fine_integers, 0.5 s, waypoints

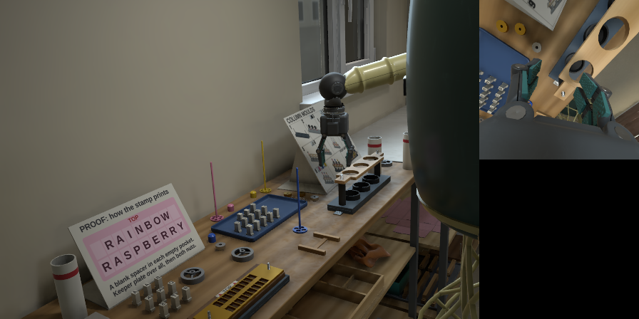R 447 -549 151, 0 -2 -100, -100 -9 0, 71. Camera 140 784 558, 42 -87 -27, -91 -41 -8
44740,-54898,15070,23164,-21082,236,7060

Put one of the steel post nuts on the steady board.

49745,-46697,14796,25755,-18048,267,6251
